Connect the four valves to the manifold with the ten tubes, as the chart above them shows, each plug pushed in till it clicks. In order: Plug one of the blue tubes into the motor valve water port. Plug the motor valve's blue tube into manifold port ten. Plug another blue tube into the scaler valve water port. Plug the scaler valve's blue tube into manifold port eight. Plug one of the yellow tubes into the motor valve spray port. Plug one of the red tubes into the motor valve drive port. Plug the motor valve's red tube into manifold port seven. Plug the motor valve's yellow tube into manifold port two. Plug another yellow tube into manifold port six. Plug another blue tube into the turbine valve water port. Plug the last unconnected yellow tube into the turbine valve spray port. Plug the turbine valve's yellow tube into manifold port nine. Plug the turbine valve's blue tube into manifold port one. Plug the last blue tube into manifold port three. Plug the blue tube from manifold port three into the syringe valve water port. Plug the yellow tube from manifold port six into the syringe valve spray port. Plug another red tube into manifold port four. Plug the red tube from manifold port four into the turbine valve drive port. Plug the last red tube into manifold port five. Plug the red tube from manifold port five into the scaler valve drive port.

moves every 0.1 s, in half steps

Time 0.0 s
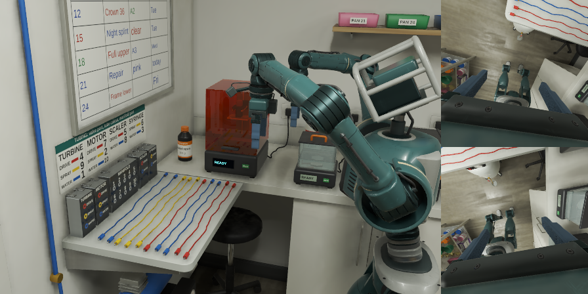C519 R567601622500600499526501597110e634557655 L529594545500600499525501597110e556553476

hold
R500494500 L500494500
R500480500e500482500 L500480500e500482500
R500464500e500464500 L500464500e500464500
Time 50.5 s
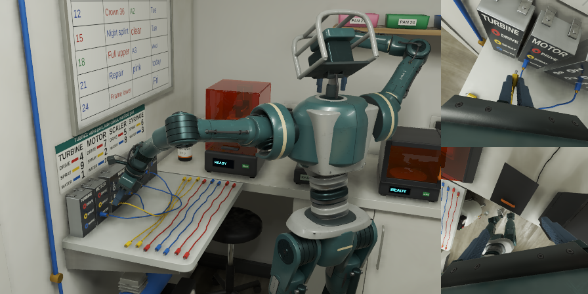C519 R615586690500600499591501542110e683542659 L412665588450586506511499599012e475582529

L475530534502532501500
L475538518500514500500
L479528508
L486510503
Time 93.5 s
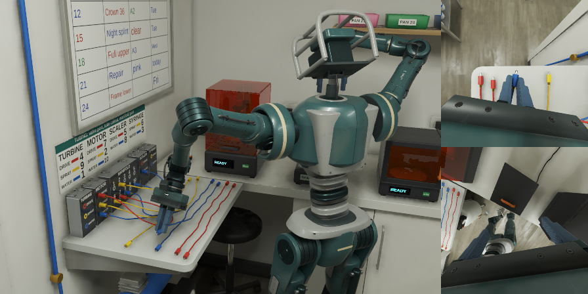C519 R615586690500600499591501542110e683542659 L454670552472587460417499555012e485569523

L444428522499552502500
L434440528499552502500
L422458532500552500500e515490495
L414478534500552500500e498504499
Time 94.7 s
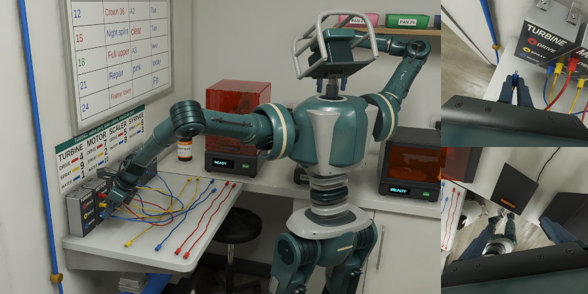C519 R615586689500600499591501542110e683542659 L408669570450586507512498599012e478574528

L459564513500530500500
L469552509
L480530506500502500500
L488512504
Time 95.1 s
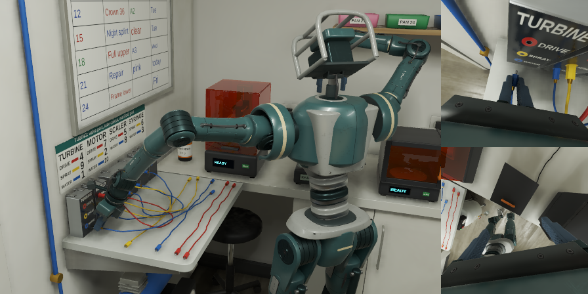C519 R615586690500600499591501542110e683542659 L399681573451586517530498595012e472582534

L495500501
hold
L500500500
hold
L497500501
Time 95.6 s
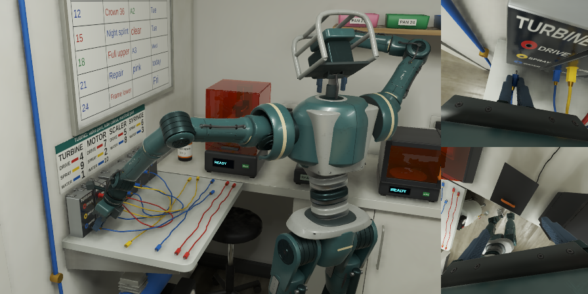C519 R615586689500600499591501542110e683542659 L398681573451586517530499595012e471583534

L488500504
L477500507
L477502507
L480502506
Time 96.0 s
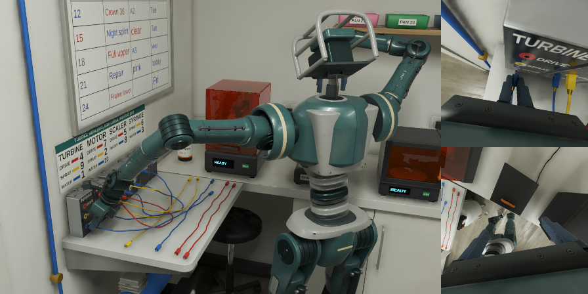C519 R615586690500600499591501542110e683542659 L395681574451586517530498595012e470585535

L481500505
L480502506
L477502507
L474502508
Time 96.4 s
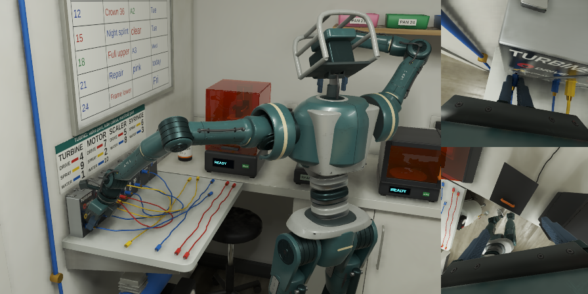C519 R615586689499600499591501542110e683542659 L393681575452586516530499595012e469587536

L474502508
hold
hold
hold
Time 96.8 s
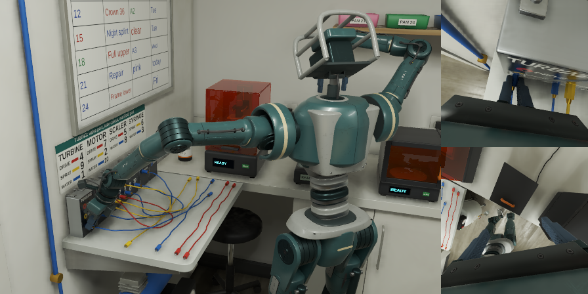C519 R615586689499600499591501542110e683542659 L392681575453587516530499595012e469588537

L492502502
L503502499
L504502498
hold
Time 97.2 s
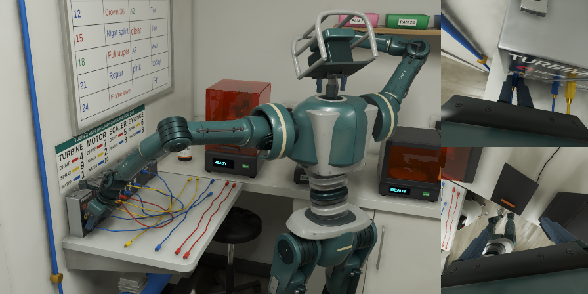C519 R614586690500600499591501542110e683542659 L392681575451586517530499595012e469587536

L503500499
hold
L503500499500500500510
hold
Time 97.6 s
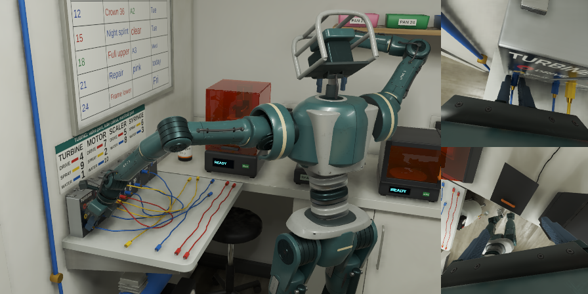C519 R615586690500600499591501542110e683542659 L392681575451586517530499595016e469587536

L503500499
hold
L503496499
L518478494500496500500
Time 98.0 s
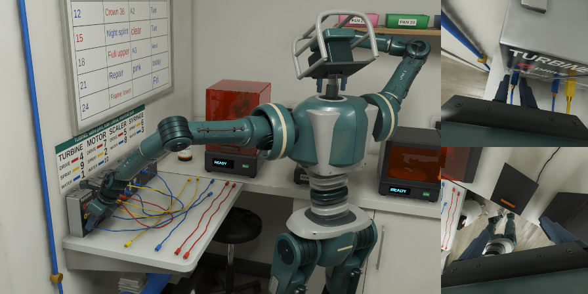C519 R615586690500600499591501542110e683542659 L393681575451586516530499596022e470586536

L533456487500488500500
L542444485500470500500
L540444484500454500500
L536446482500446500500
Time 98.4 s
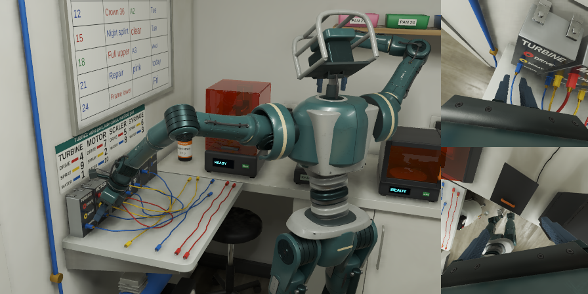C519 R615586689500600499591501542110e683542659 L401669572449586504506499600022e474577531

L537446481500444500500e520480482
L541452478500442500500
L545458476500442500500
L550468472501444498500
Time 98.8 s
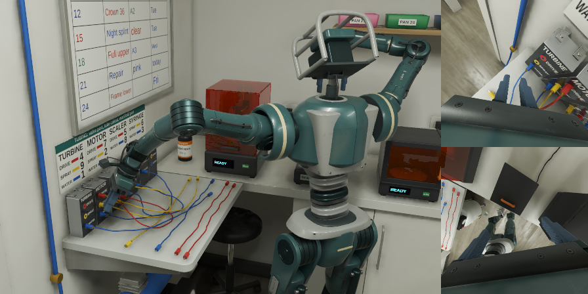C519 R615586689500600499591501542110e683542659 L410660567452586483465498594022e478573528

L555480470501444498500
L558490465501444498500
L557502464500444500500
L549520469500444500500
